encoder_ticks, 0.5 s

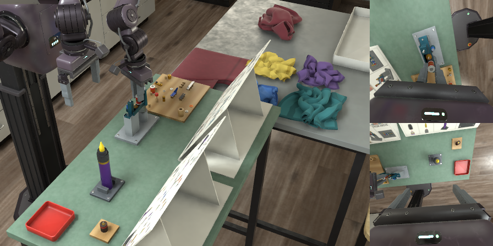R joints 164 36 -146 100 -85 51 128, 441 -289 328, 0 0 -100, 0 -100 0, 110. L joints 123 6 -116 99 -63 30 71, 438 -20 131, -1 1 -100, -93 37 1, 17. Torso joints 750. Base. Camera 1134 -1083 1047, -34 69 -63, 90 44 0
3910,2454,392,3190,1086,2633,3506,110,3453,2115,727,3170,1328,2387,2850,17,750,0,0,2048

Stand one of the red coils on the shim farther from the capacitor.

3910,2454,392,3190,1086,2632,3506,110,3454,2116,728,3172,1329,2384,2847,32,750,0,0,2048
